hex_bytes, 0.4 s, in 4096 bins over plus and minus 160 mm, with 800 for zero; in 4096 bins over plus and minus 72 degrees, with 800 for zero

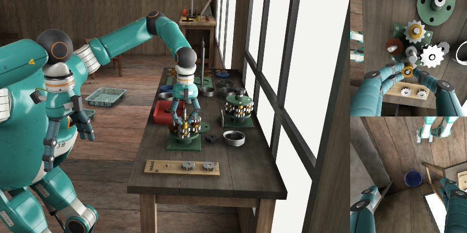R -241 386 684, 1 100 0, 33 -1 94, 126, tips 0 -75 146, 12 74 147, -12 74 147. L 39 516 1131, 0 100 -1, 100 0 8, 16, tips 0 17 145, 12 -17 146, -12 -16 146. Base. Camera 633, 0 41 91, 100 -1 0

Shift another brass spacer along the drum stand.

8008008008008008000008008008008008008008008008007FF7FF7F88008007F2D4780089682E80076682980078C81E800800800
